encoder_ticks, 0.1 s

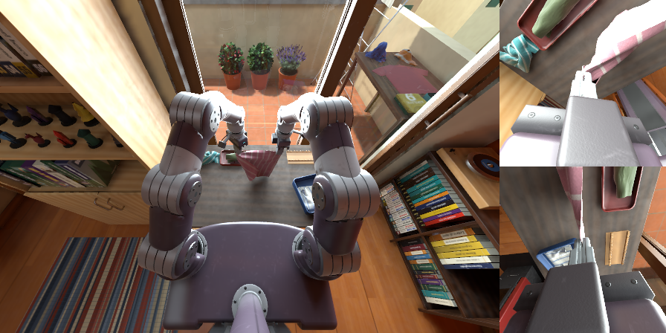R joints -6 30 30 75 0 45 -88, 510 -143 250, -1 0 -100, 100 6 -1, 2. L joints -16 41 11 84 0 44 -33, 510 56 252, 0 0 -100, -76 -65 0, 2. Torso joints 832. Base. Head 0 57. Camera 13 0 894, 54 0 -84, 0 -100 0
1981,2394,2384,2903,2047,2560,1049,2,1860,2519,2168,2999,2048,2551,1675,2,832,0,0,2048,2048,2701

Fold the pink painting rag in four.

1994,2392,2363,2888,2048,2600,1065,3,1855,2530,2145,2961,2048,2599,1633,3,832,0,0,2048,2047,2701
